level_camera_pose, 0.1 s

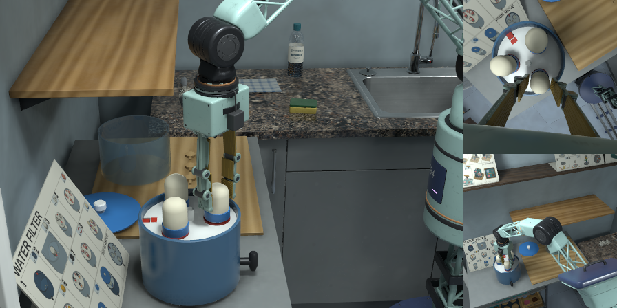R -28 736 1289, 0 100 0, 64 0 77, 63. Camera 946, 0 45 90, 100 0 0
R493684572500600500564500577063

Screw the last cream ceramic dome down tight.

R493684572500600500534500594063
